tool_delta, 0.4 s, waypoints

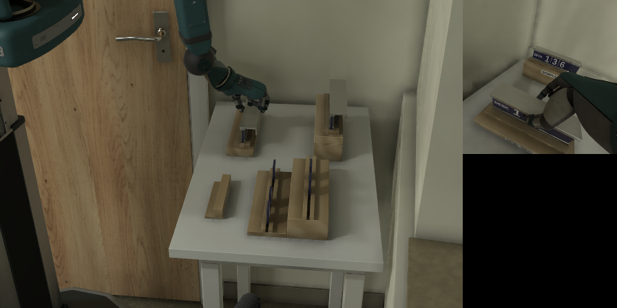R 41 803 1537, 7 90 43, 99 -1 -14, 24, tips 15 19 124, 16 71 125, 7 45 63. Camera 884, -1 52 85, 100 2 0

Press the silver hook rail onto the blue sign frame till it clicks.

R499500503492505496485t501519496i502481495m500500500
